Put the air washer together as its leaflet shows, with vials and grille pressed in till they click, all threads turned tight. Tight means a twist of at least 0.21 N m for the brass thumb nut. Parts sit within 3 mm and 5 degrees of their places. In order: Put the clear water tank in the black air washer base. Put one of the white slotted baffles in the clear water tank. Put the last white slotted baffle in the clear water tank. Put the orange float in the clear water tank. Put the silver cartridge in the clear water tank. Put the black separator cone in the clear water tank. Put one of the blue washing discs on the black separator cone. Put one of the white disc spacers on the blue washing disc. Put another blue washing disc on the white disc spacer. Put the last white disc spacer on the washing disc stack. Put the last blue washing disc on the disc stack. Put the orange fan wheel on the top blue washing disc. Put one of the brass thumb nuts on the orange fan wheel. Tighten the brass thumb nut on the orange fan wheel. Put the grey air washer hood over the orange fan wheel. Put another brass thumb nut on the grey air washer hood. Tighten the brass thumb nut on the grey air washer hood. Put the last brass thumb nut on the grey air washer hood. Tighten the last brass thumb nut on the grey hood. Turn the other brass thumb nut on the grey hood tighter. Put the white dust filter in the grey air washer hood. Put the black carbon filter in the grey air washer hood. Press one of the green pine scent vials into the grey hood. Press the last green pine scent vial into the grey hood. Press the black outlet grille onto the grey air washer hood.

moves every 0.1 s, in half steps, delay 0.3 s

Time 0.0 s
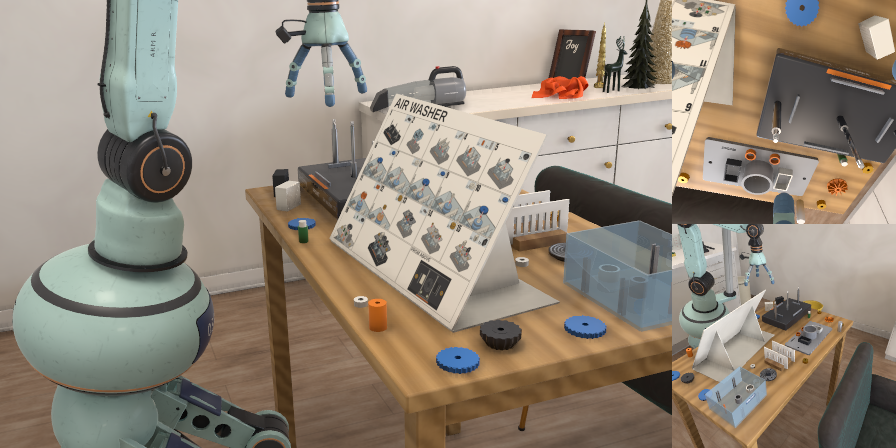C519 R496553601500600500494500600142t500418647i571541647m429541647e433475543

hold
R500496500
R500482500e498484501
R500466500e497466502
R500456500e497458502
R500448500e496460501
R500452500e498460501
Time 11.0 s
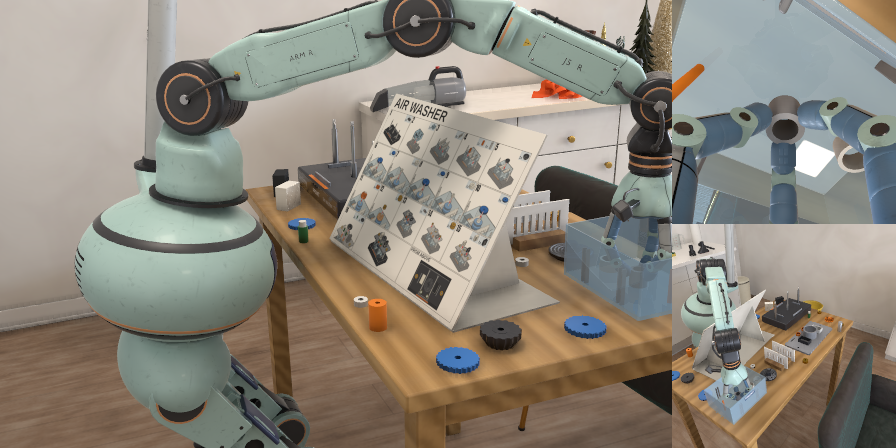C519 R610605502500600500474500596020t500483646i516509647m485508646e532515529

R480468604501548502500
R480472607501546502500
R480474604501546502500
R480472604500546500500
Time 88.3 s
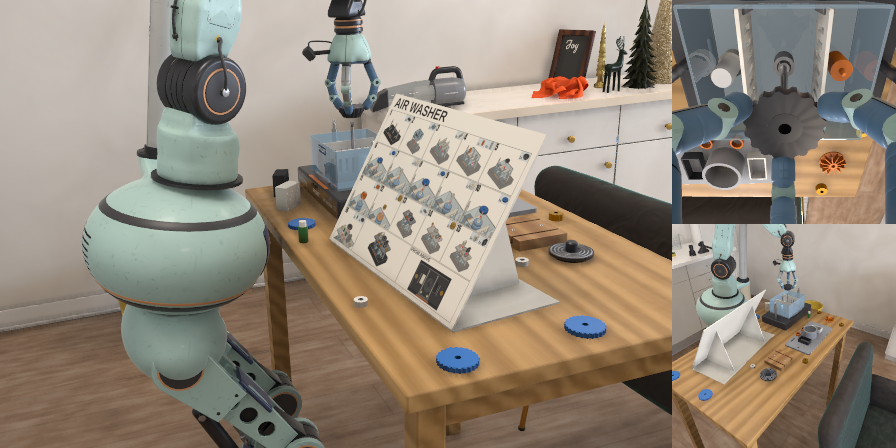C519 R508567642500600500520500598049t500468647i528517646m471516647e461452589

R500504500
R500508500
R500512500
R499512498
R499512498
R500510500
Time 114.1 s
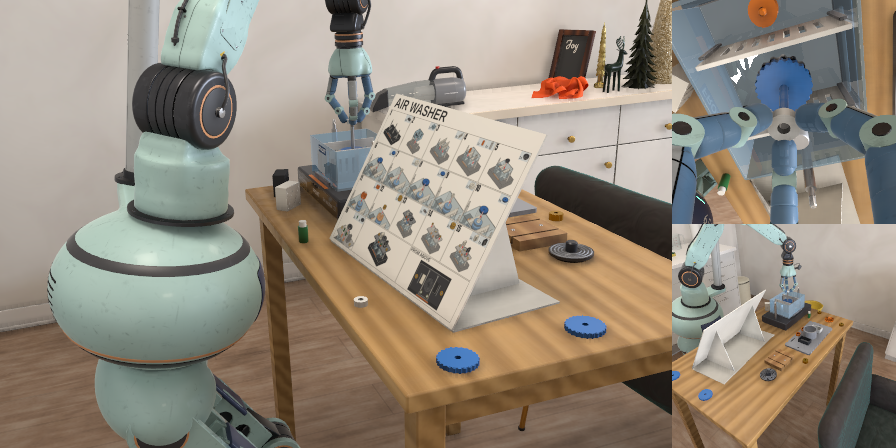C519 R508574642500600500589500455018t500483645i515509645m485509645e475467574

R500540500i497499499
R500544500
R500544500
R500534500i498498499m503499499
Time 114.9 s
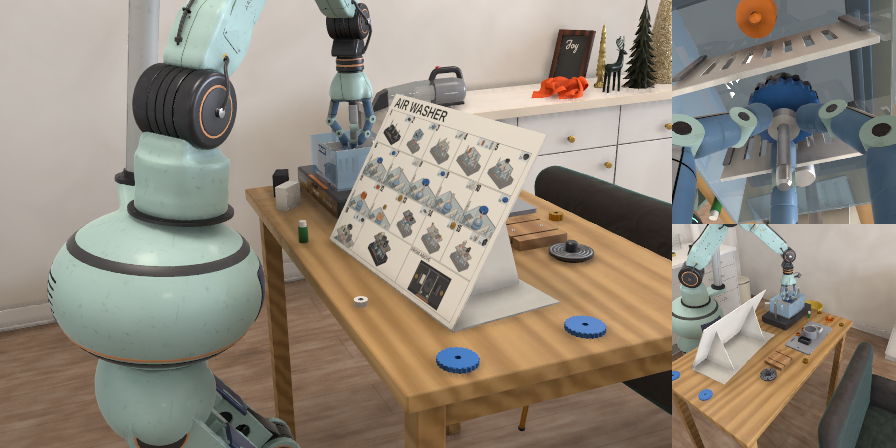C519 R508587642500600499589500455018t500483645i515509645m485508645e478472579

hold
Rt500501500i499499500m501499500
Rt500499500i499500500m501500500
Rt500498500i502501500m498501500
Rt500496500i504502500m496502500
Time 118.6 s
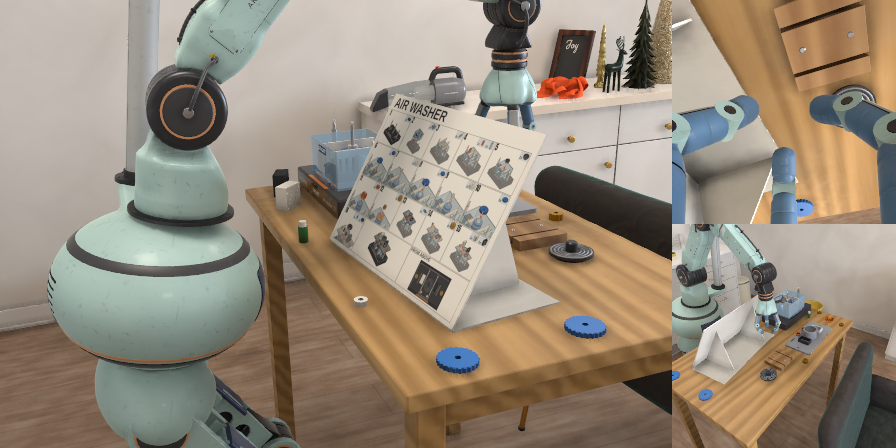C519 R575577560499600501587501450039t500473647i524514647m476514646e501471544

R566512414499502498500
R565512412
R561514410499502498500
R556518411
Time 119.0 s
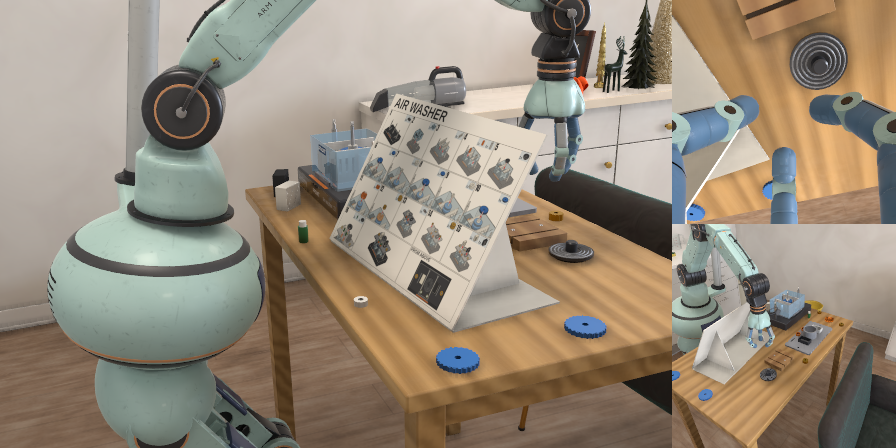C519 R589580542500600501586501449039t500473647i524514647m476514646e511480537

R548520407499502498500
R541522405499504498500
R528526400
R509532398500502500500
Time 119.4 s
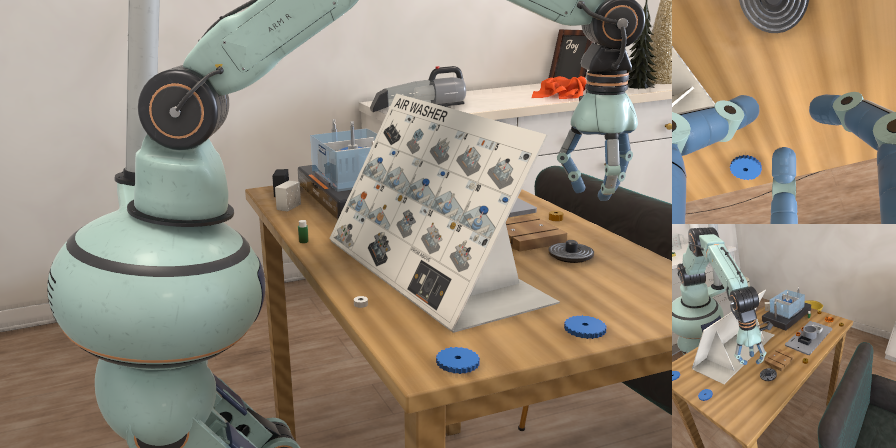C519 R602583522500600500585500448039t500473647i524514647m476514646e520492529

R484534408500502500500
R453536420499502498500
R430538432499502498500
R420536445
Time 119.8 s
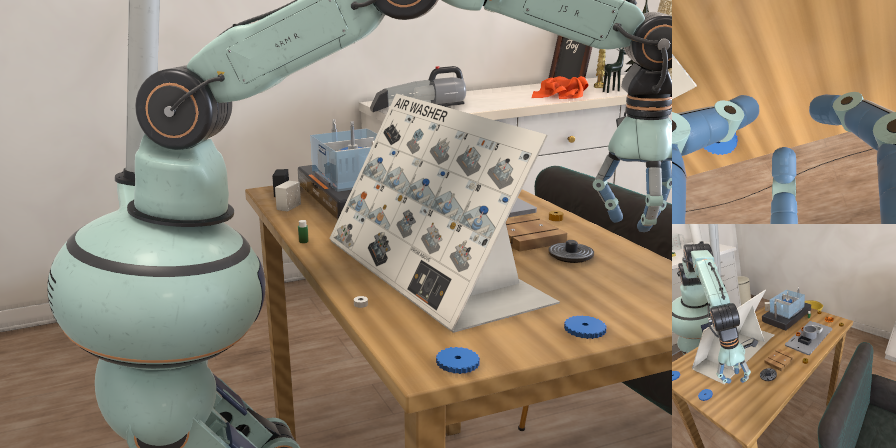C519 R608588501499600501584501446039t500473647i524514647m476514646e526503518

R419538451500502500500
R427538455498502501500
R445534466498502501500
R471530484
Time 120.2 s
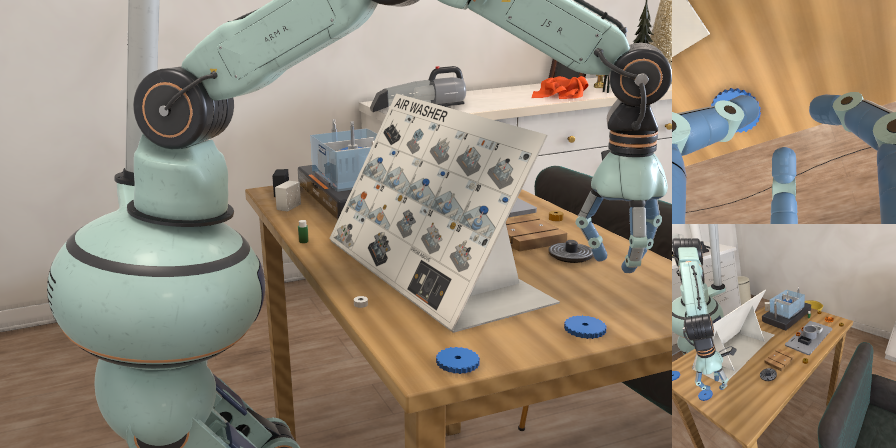C519 R595597485500600501583500445039t500473647i524514647m476514646e521495511

R488522494
hold
hold
hold
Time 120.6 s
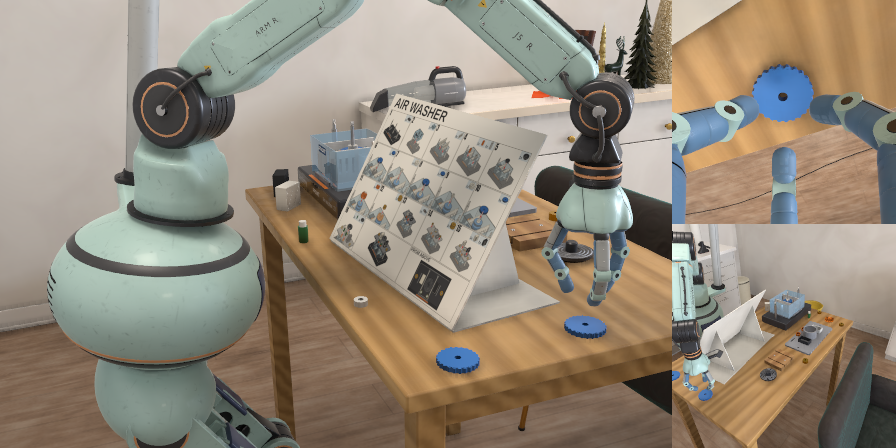C519 R582604478500600500583500444039t500473647i524514647m476514646e517491508

R500512500t500488500i510506500m489506500
R502526499t500486500i512507500m488507500
R503538500t500489500
R503542500
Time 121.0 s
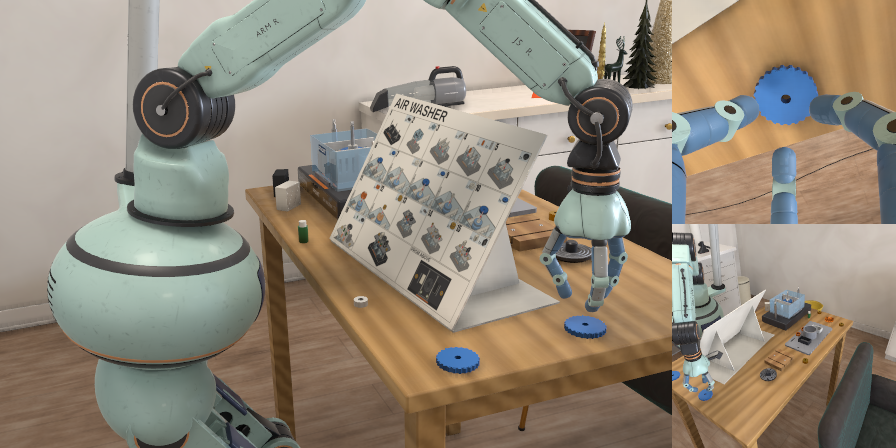C519 R582605478500600500583500444039t500473647i524514647m476514646e518492508

R501538502
R500530500
R500516500
hold
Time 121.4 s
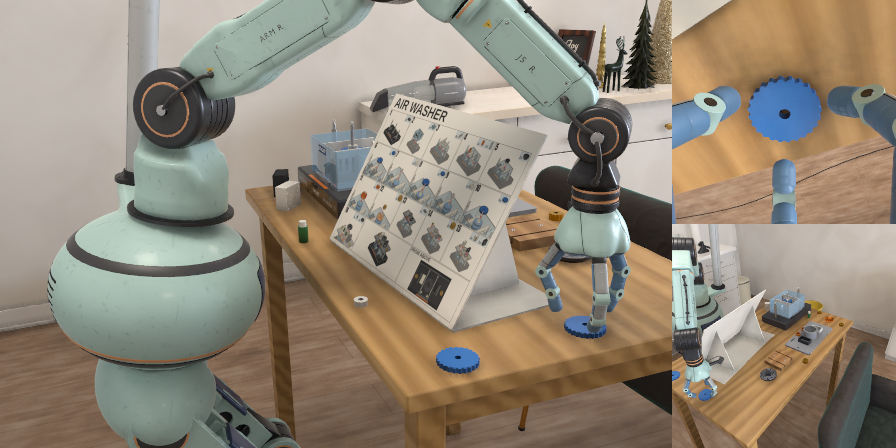C519 R582613478500600500583500444065t500459647i535521647m465520647e520496507

hold
Rt500505500i496498500m504498500
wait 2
Rt500505500i496498500m504498500
Rt500505500i496498500m504498500
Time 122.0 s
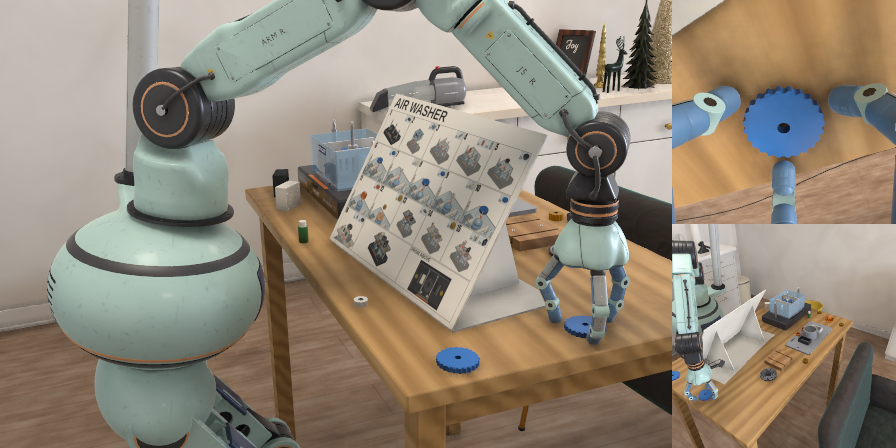C519 R583616478500600500583500444065t500460647i536521646m464520646e521498506

Rt500505500i496498500
Rt500505500i496498500m504498500
Rt500505500i496497500m504498500
Rt500506499m504498500
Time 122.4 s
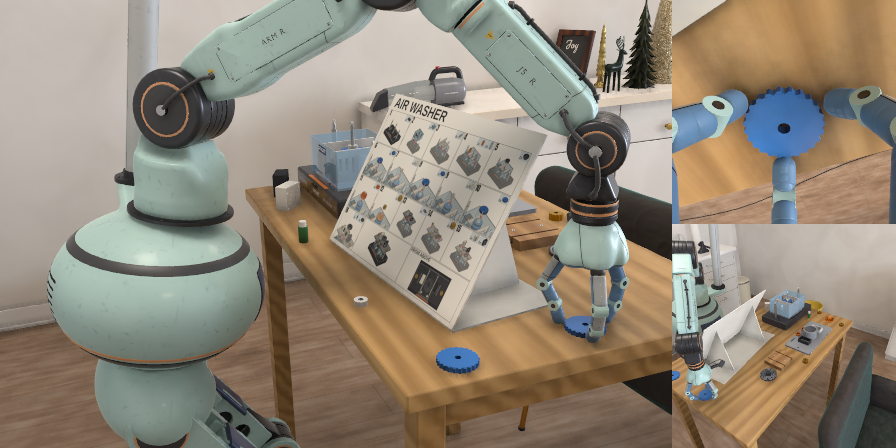C519 R583616478500600500583500444056t500465647i532519646m469518646e521498506

Rt500501499i500499500m500499500
Rt500504499i496497499m504497499
Rt500505499i495498499m505497499
R500500500t500505499m505498499
R500488500
R511468504
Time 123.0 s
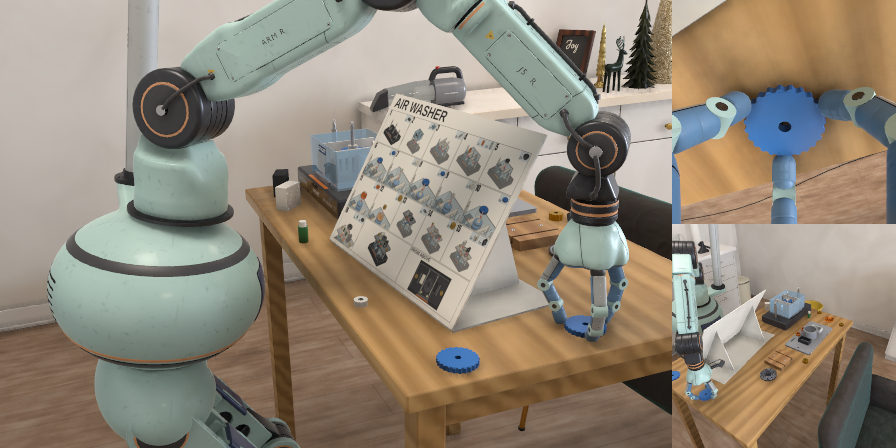C519 R583616478500600500583500444051t500467647i530517646m471517646e521498506

R529448516
R550444530
R569444543
R575446554
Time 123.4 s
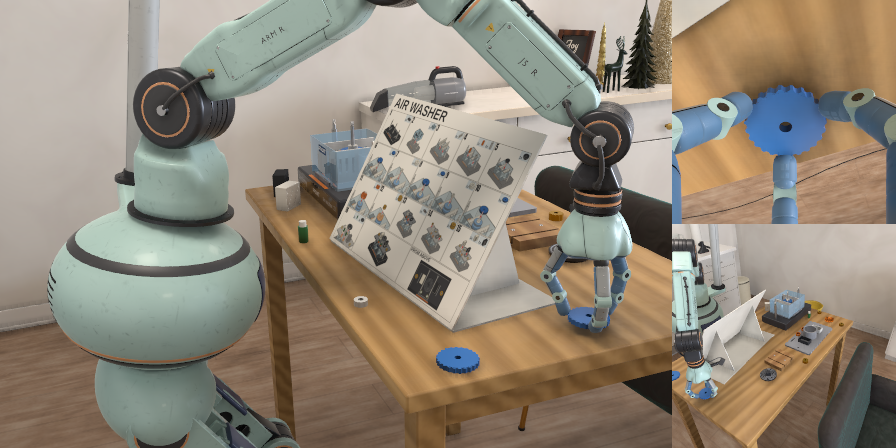C519 R584611479500600500583500444050t500468647i529517646m471517646e520497507

R568448564
R554448572
R536448583
R518452591
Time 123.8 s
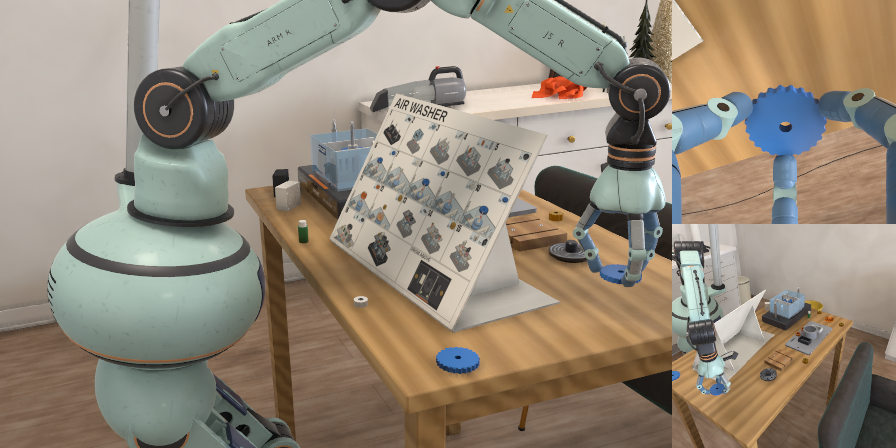C519 R599599489500600500583500444050t500468647i529517646m471517646e523499512

R500456597
R481460599
R466466595
R457470594
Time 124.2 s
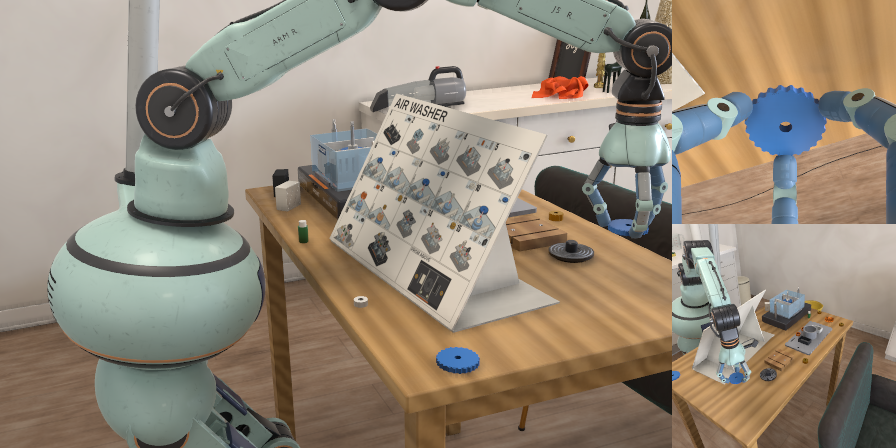C519 R605587510500600500583500444050t500468647i529517646m471517646e523497523

R450474594
R444478589
R439480585
R434482586
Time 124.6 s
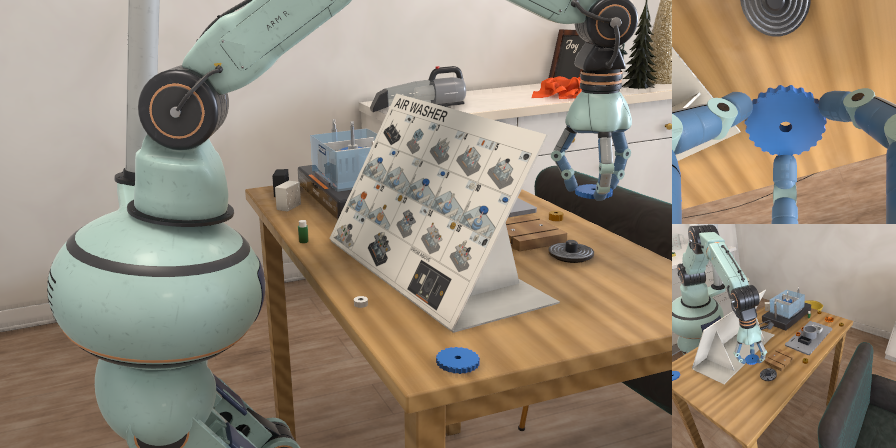C519 R598581529500600500583499444050t500468647i529517646m471517646e518488531

R435484583
R434484582
R432484580
R434484582
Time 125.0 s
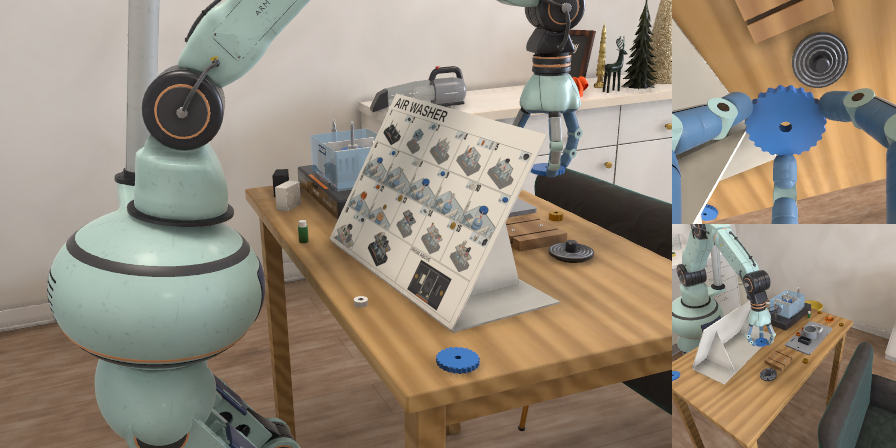C519 R585577548500600499583499444050t500468647i529517646m471517646e508477539

R434486582
R434486582
R430486584
R431484581
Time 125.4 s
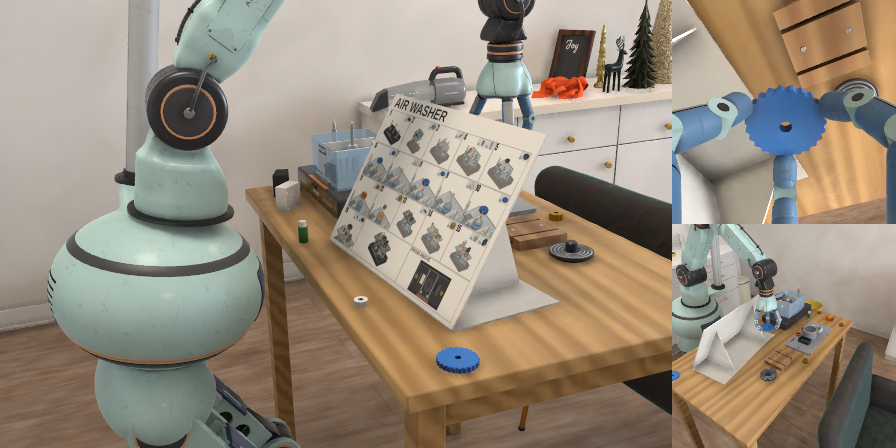C519 R570574566500600499583499444050t500468647i529517646m471517646e497469545

R431484581
R432486583
R432486583
R434486582
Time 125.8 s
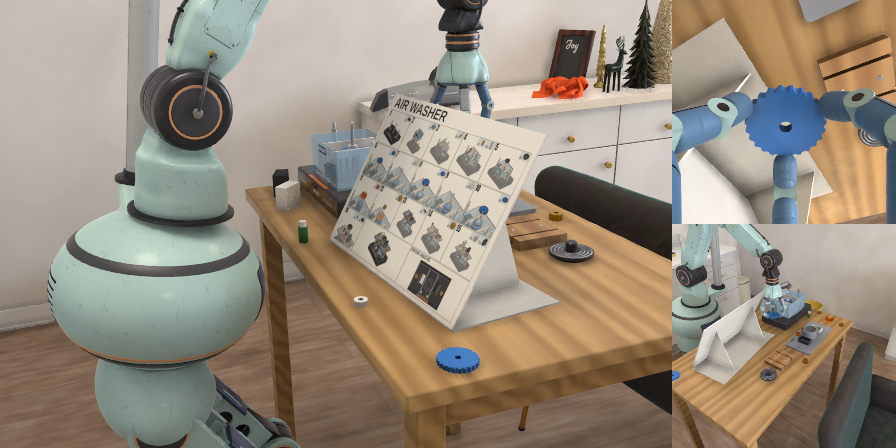C519 R555570584500600499583499444050t500468647i529517646m471517646e488464550

R432484583
R432484583
R434484582
R432486583
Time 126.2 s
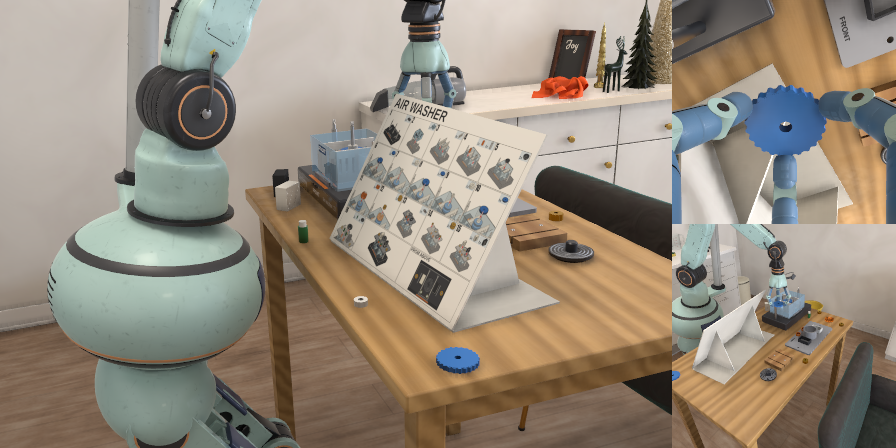C519 R540567602500600499583499444050t500468647i529517646m471517646e482462554

R432486583
R430486584
R432490583
R439504575
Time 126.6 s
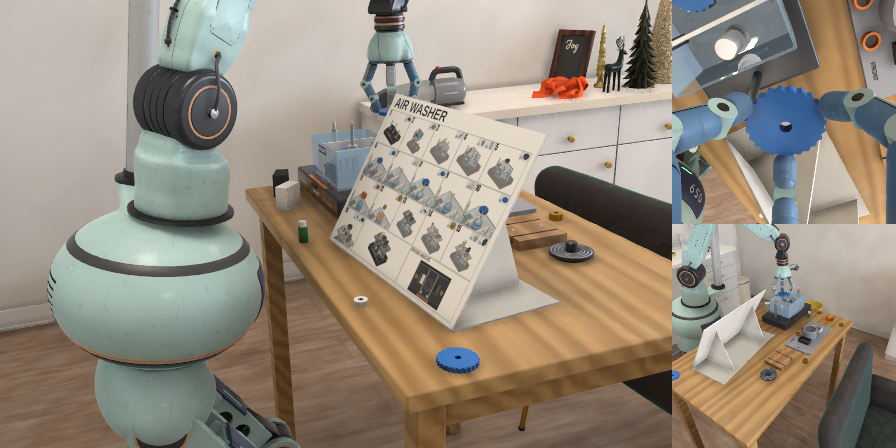C519 R526564620500600499583499444050t500468647i529517646m471517646e477462559

R448526564
R463538545
R484534522
R495522506
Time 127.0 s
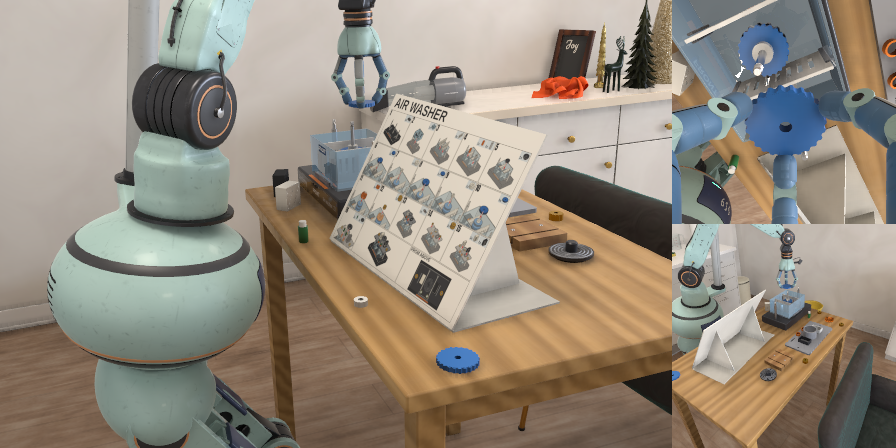C519 R512564637500600499583499444050t500468647i529517646m471517646e474464567

R499510498
R500502500503500500500
Rt500503499i495498498m504496498
hold
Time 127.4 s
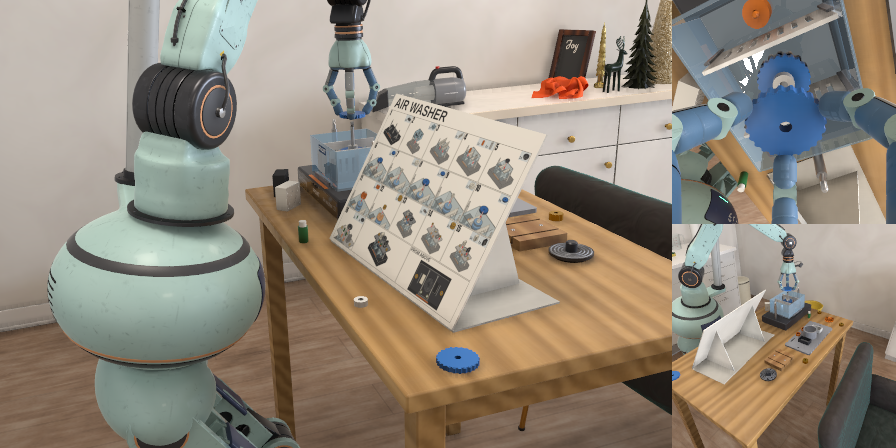C519 R508570642500600499583500444050t500468647i529517646m471517646e474467573

R499502498
R499506498
R499510498
R500512500
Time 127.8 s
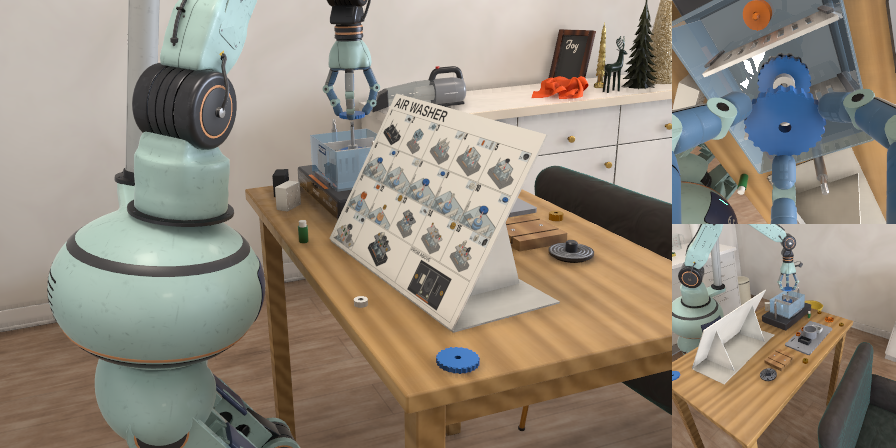C519 R508570642500600500583501444050t500467647i529517646m471516646e474466572

R500510500i496498499m505498499
R500510500
R500508500
hold
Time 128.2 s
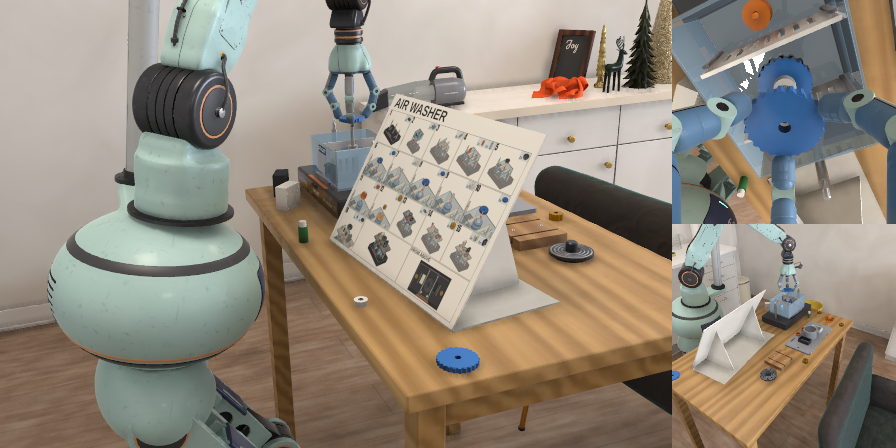C519 R508572642500600500583501444050t500467647i529517646m471516646e475467573

hold
hold
R500510500
R500524500
R500540500
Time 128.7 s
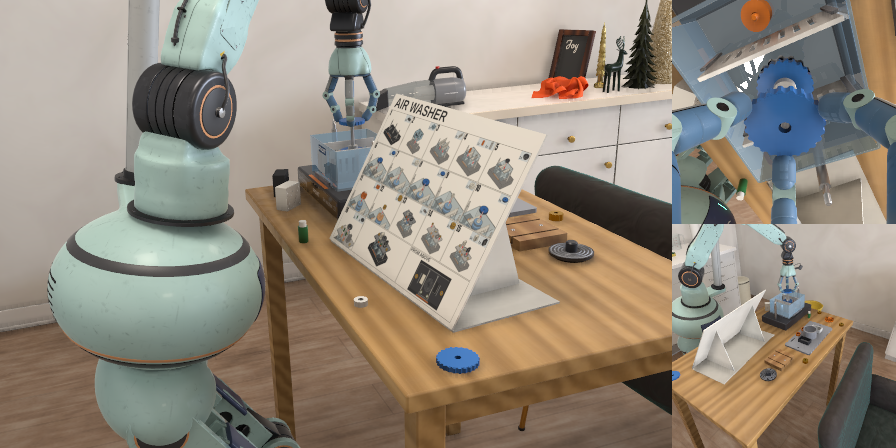C519 R508573642500600500583501444050t500468647i529518646m471517646e475467574

R500548500
R500544500
R500530500
R500516500
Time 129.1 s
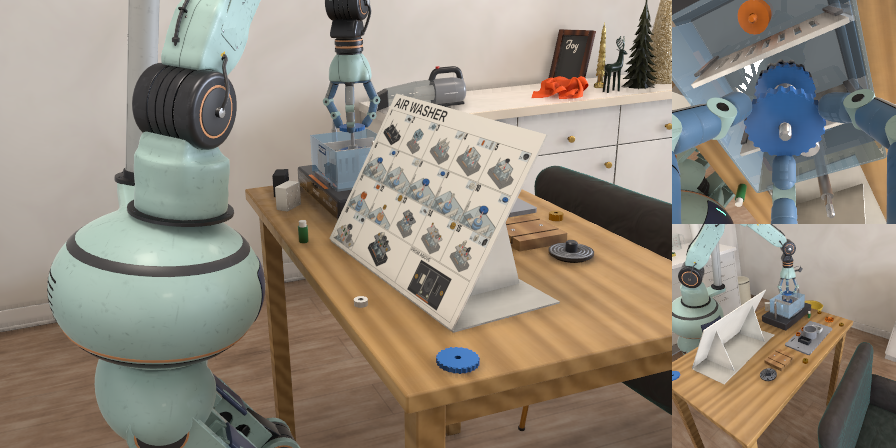C519 R508578642500600500583501444050t500468647i529518646m471517646e476469575

hold
hold
hold
Rt500502500i498499500m503499500
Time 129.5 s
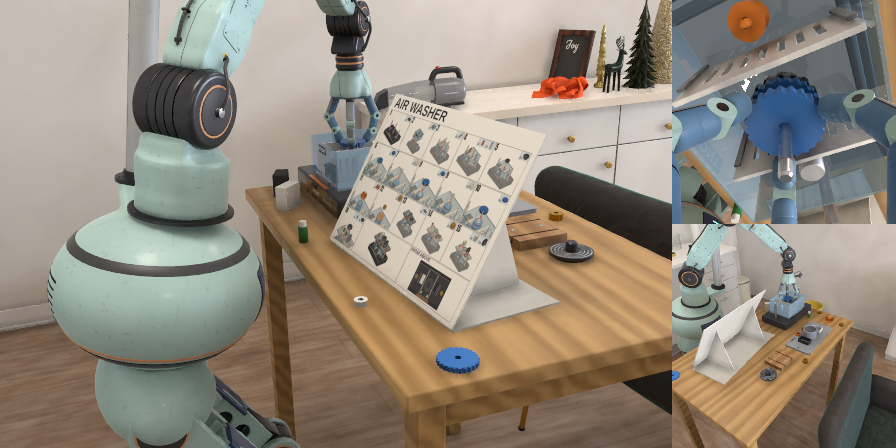C519 R508585642500600500583500444050t500468647i529518646m471517646e477471578

Rt500499500i499500500m501500500
Rt500498500i502501500m498501500
Rt500496500i503502500m496502500
Ri503502500
Rt500496500i502501500m498501500
hold
Ri501500500
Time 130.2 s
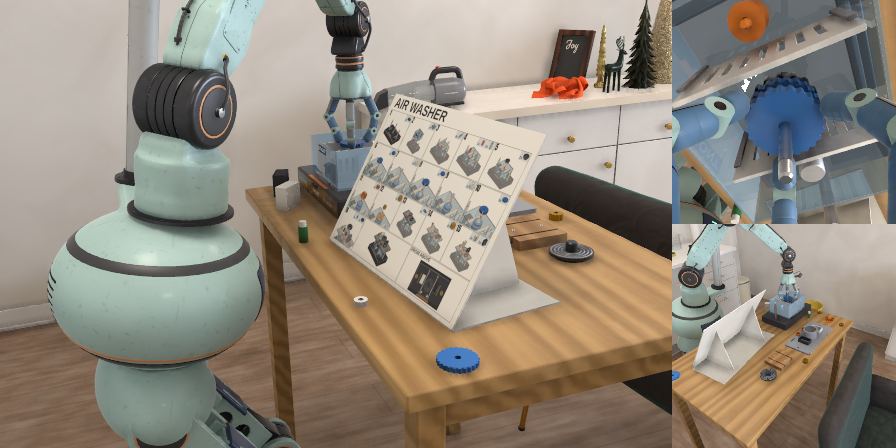C519 R508585642500600500583500444056t500465647i531519646m468518646e477471578

R500494500
R500484500
R500466500
R500446500
R500432500
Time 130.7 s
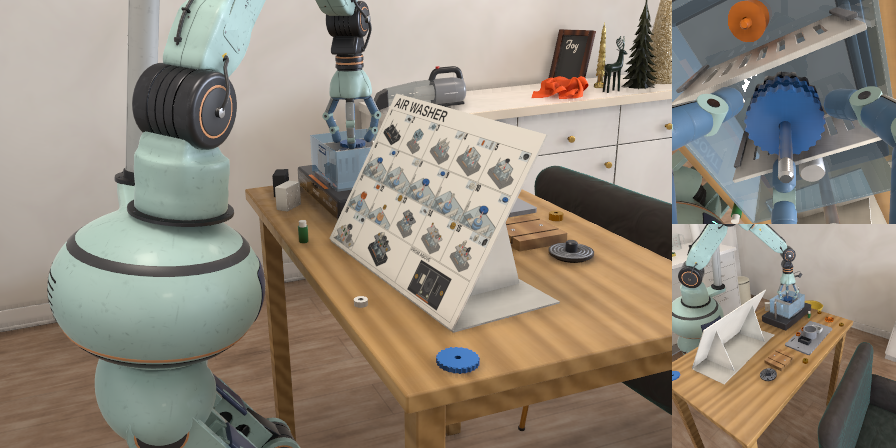C519 R508584642500600500583500444060t500461647i532520646m467519646e477471577

R499426498
R500438500
R500460500
R500480500
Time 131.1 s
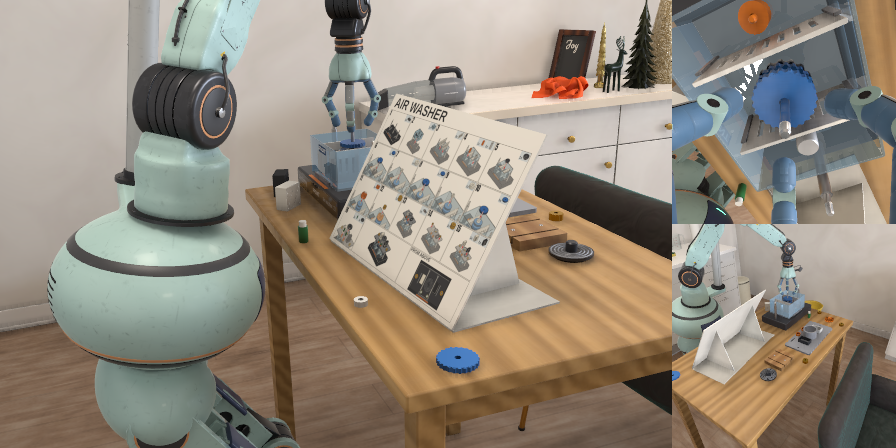C519 R508574642500600501583500444060t500461647i533520646m467519646e475467574

hold
hold
hold
hold
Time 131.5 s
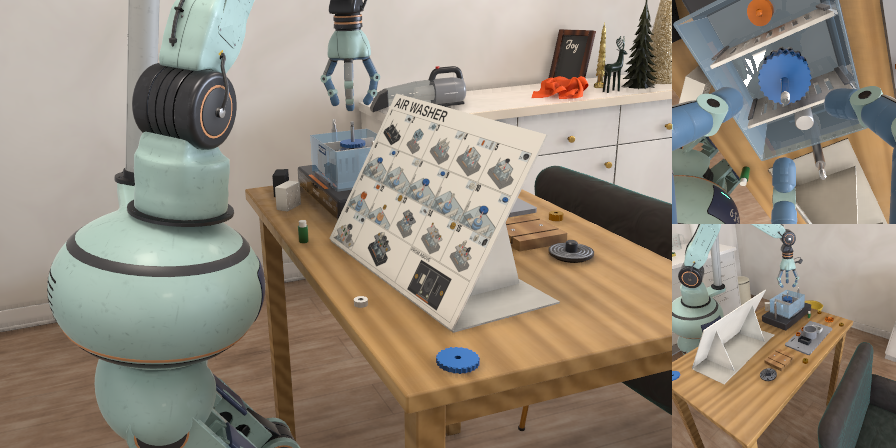C519 R508564642500600501583501444060t500461647i533520646m467519646e473465570

hold
B500502500
B501507500
B503513500
B504519500
B505523500
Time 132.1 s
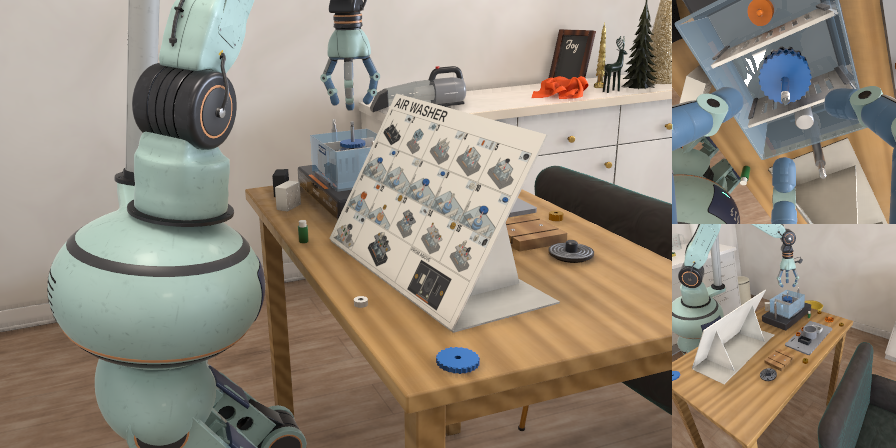C519 R508564642500600501583501444060t500461647i533520646m467519646e473465571

B505527500
B505530500
B506534499
B507535499
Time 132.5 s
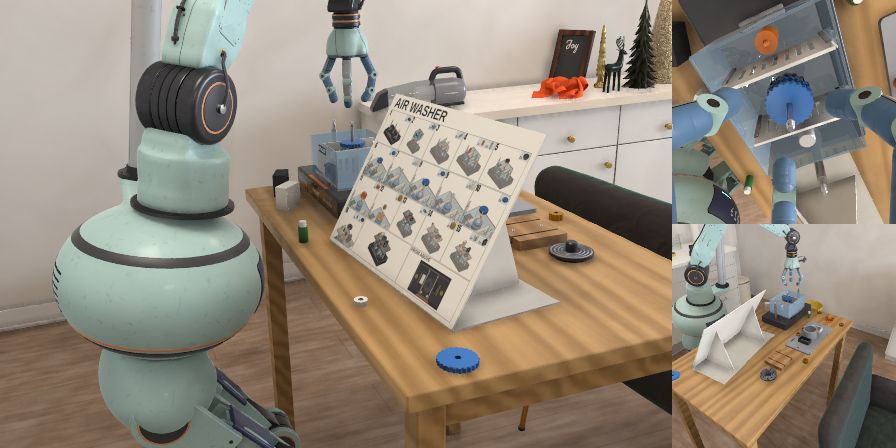C519 R507564651500600500583501444060t500461647i533520646m467519646e472465578

B507536500
B507536500
B507536500
B507535500
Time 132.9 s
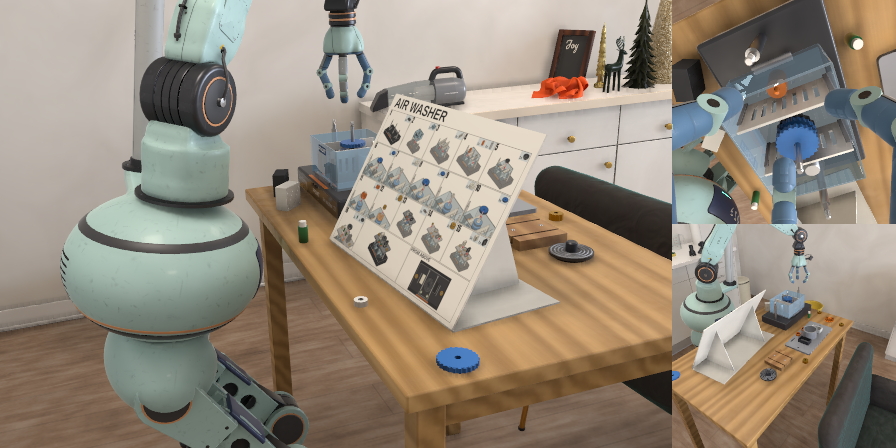C519 R505565666500600500583500444060t500461647i533520646m467519646e470465592

R501500502 B507533500
B506530499
B505525499
B504521500
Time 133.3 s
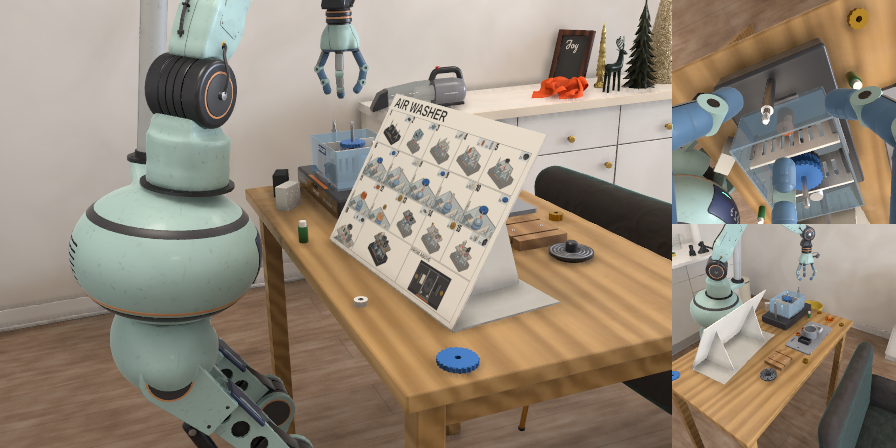C519 R503564681500600500583500444060t500461647i533520646m467519646e469465608

B503517500
B502511500
B501506500
hold
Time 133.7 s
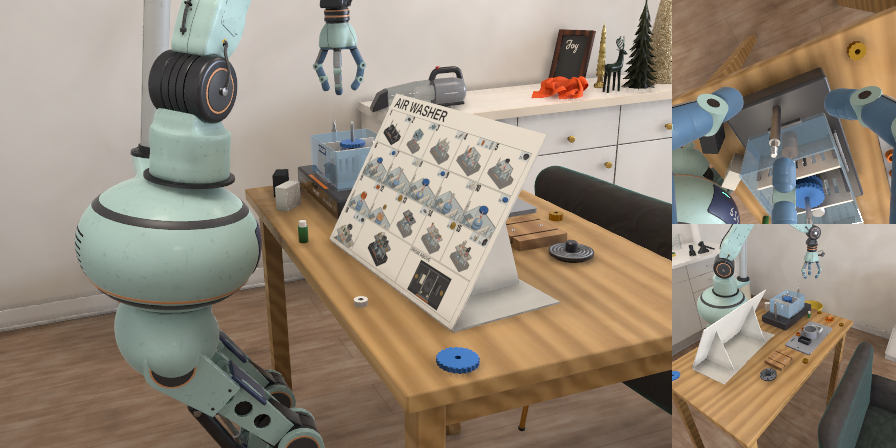C519 R502564692500600500583500444060t500461647i533520646m467519646e467465620

hold
hold
hold
hold
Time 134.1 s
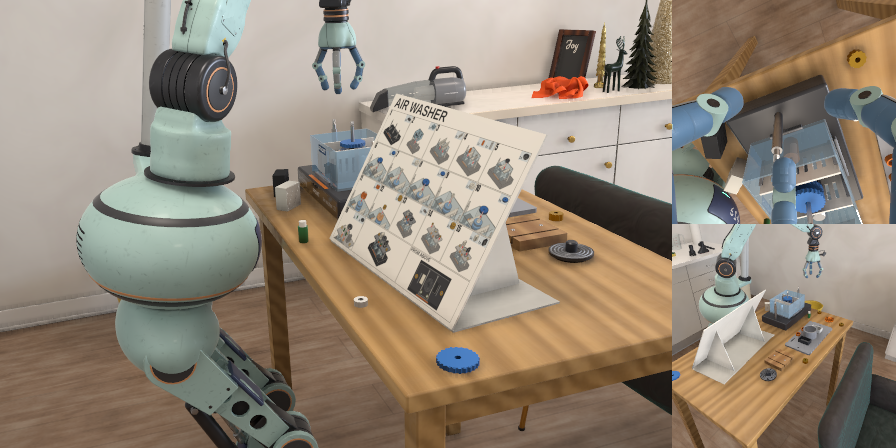C519 R502564694500600500583500444060t500461647i533520646m467519646e467465623

R500488497t500512500i491494501m510494500
R500474490
R501462467t500512500i490494500m510494500
R502460442t500503499i496497499m504498499
R502474416t500505498i494497498m505497498
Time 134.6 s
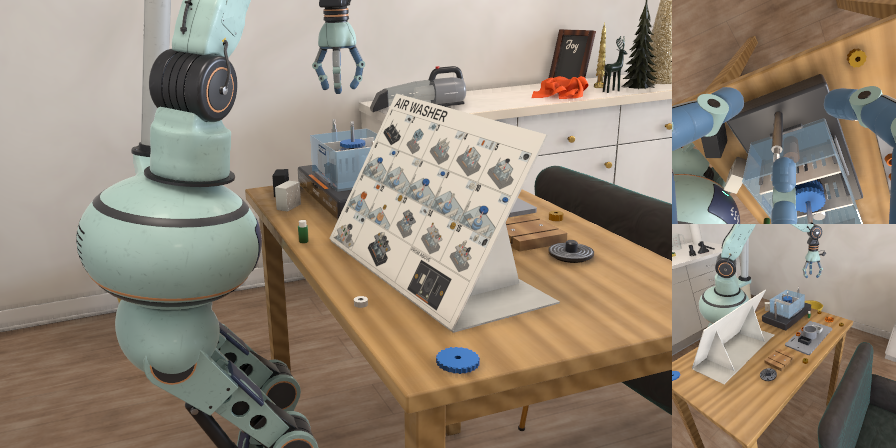C519 R502563694500600500583501444056t500464647i531519646m469518646e467464623

R502492399t500502499i498499499m502499499
R503504390t500504499i496498499m504498499
R502508389i497498499
R502510392t500502500
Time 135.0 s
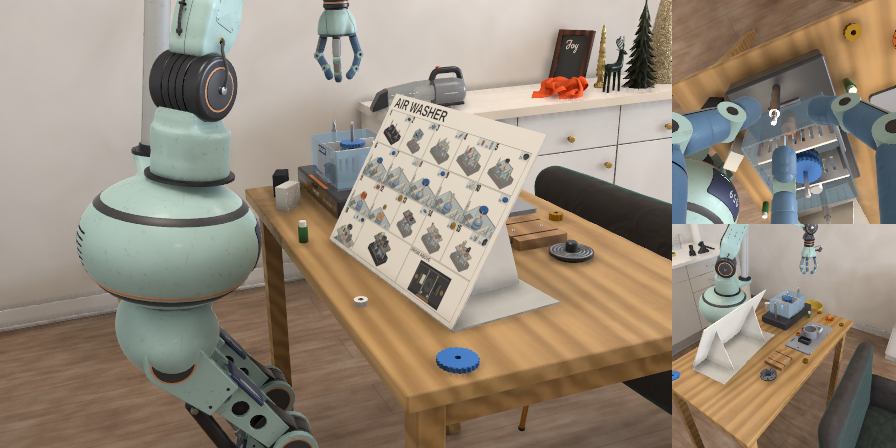C519 R502556682500600501583501444035t500475646i522513646m478513646e463459612

R503510393t500499501i500500501m499500501
R503510393t500497502i503502502m497501502
R503510393t500497501
R502510392i502501501m498501501
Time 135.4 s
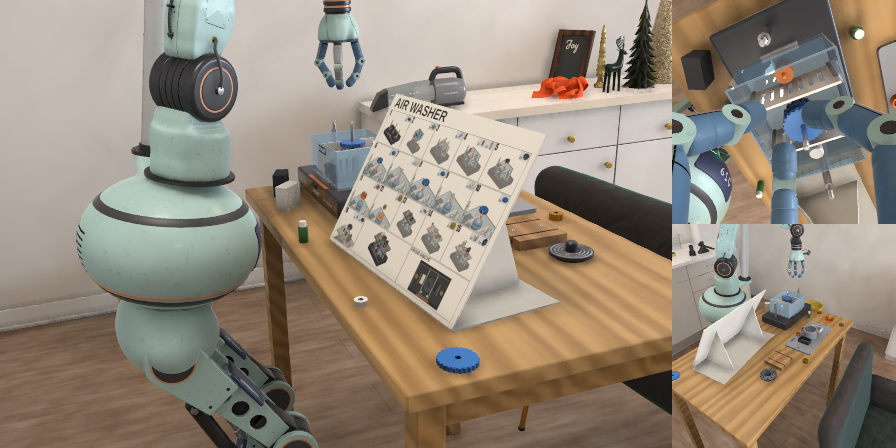C519 R502558658500600501583501444027t500478645i518511645m482511645e457453596

R502510392
R503510393
R503510390
R503510390
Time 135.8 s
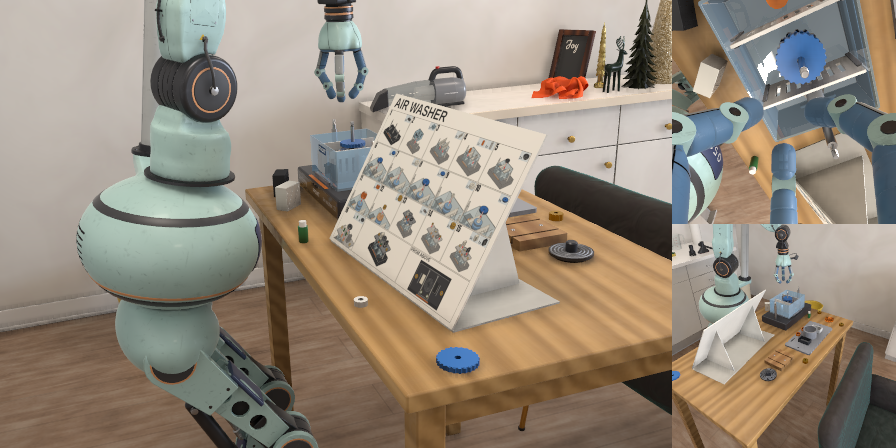C519 R503560635500600502583501444032t500476647i521512647m479512647e448450585

R503510390
R505510389
R505510389
R503510390
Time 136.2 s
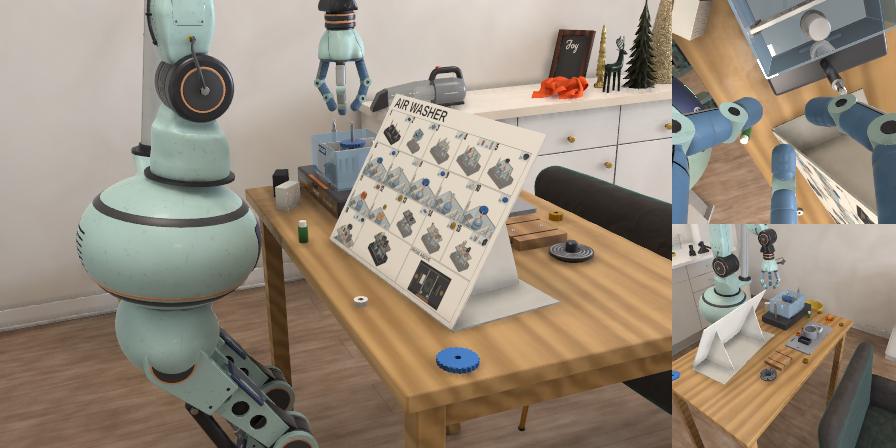C519 R503562612500600502583501444033t500475646i521512647m479512647e438449581

R502510392
R505510389
R505510389496500501500
R506510391
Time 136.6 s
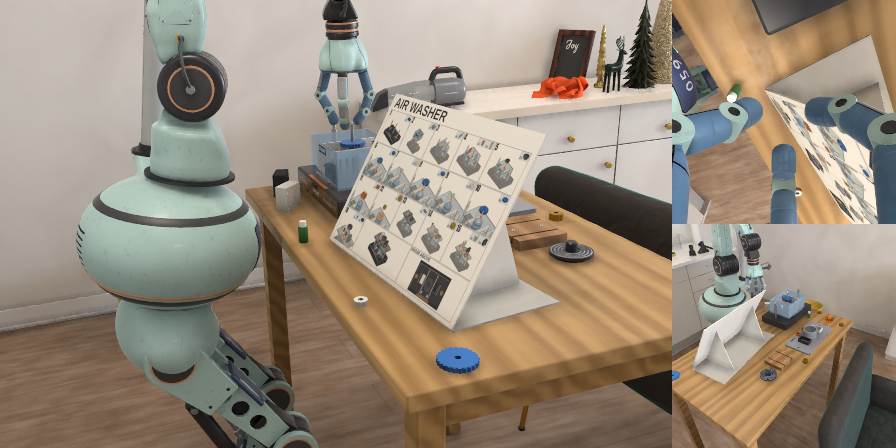C519 R503564588500600502583501444033t500475646i521512647m479512647e433449585

R505510389
R504510388
R505512389
R505516389
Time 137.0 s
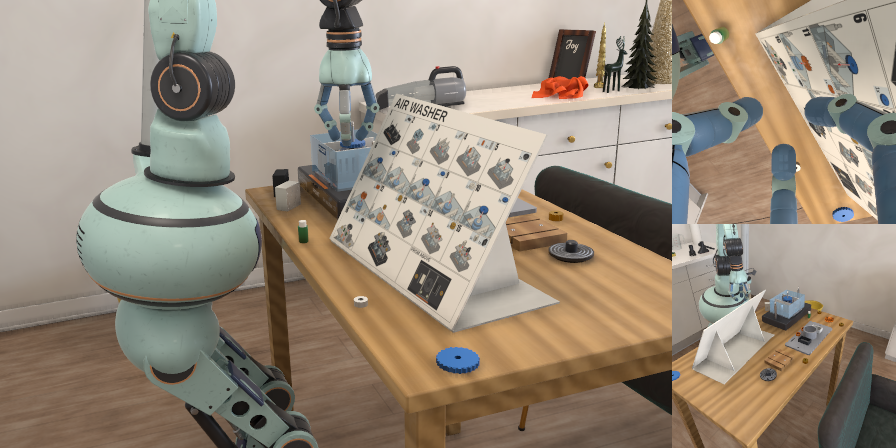C519 R504566564500600502583501444033t500475646i521512647m479512647e440450589

R503520390
R505528392
R505538396
R505550402
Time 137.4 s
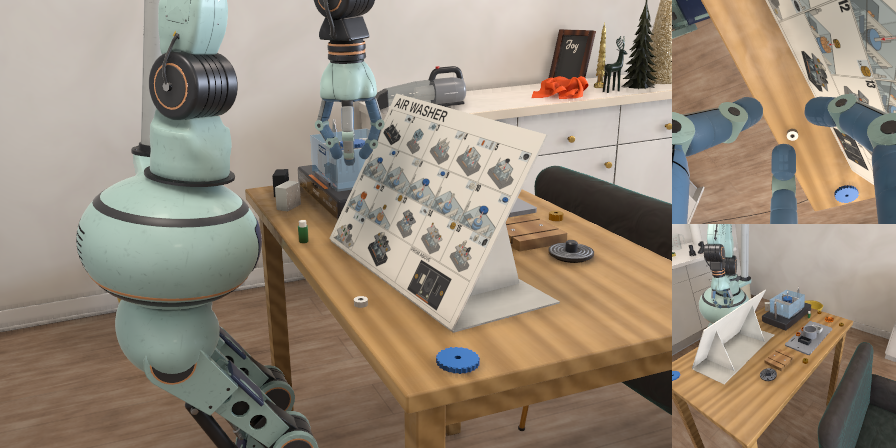C519 R504569541500600502583501444033t500475646i521512647m479512647e453451584

R505564409
R504580428
R502590446
R502594466
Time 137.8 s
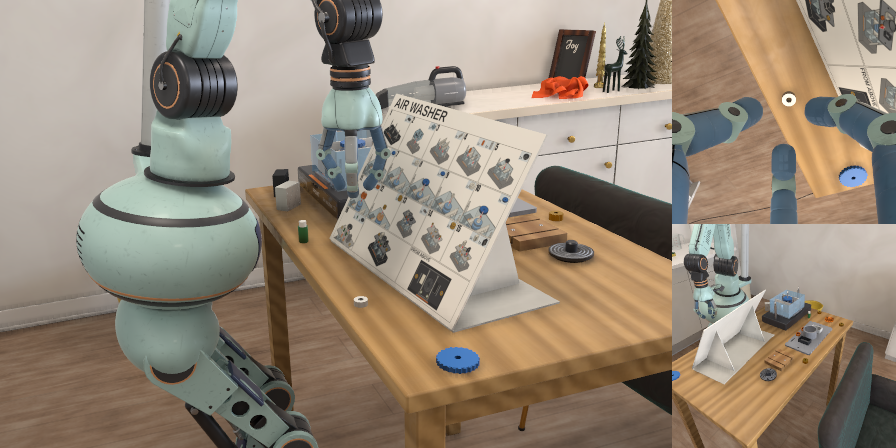C519 R504577519500600501583501444033t500475646i521512647m479512647e465455569

R502588483
R502566496
R502540499
R500518500
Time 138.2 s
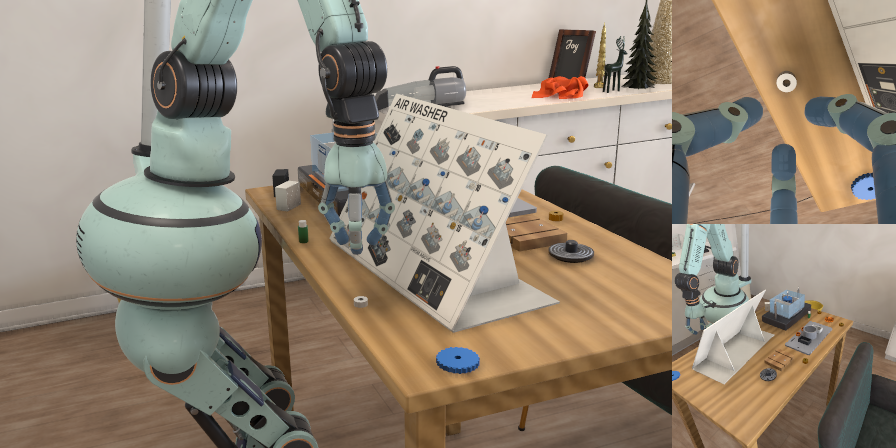C519 R504595507499600501582501443033t500475646i521512647m479512647e477464553

R500506500
hold
hold
R500512500
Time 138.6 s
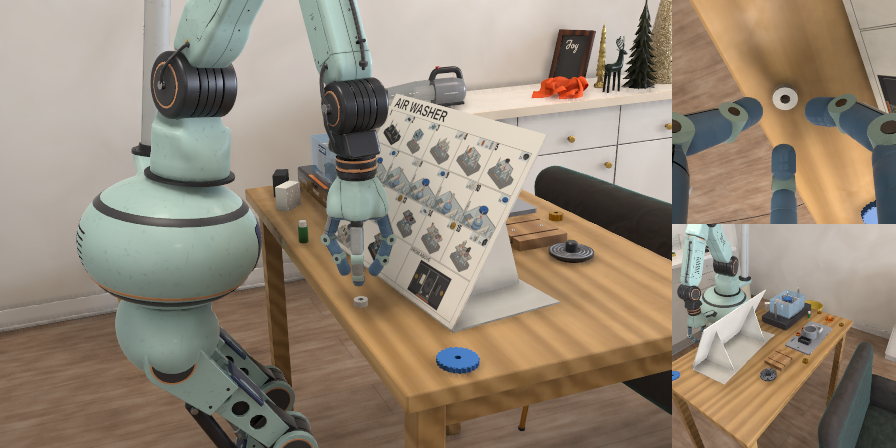C519 R505605506499600500582501443033t500475646i521512647m479512647e482469547

R500526500
R503538500
R503542500499500498500
R500538500
